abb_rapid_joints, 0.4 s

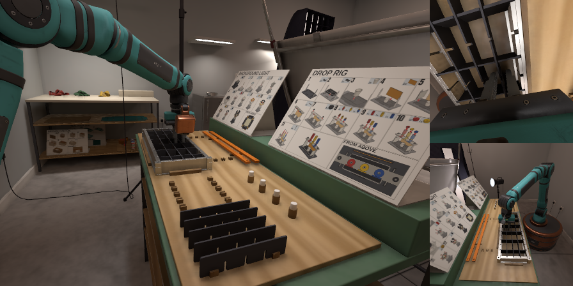R joints -37 17 90 0 72 137, 667 461 46, 0 0 -100, 98 -18 0, 20. Camera 314 -360 299, 52 81 -27, 85 -53 5
MoveAbsJ [-37.3,17.3,90.0,-0.2,72.1,137.5], vmax, fine, tool0;
g_MoveTo 20.2;

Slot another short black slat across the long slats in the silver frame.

MoveAbsJ [-37.3,17.1,89.6,-0.2,72.8,137.5], vmax, fine, tool0;
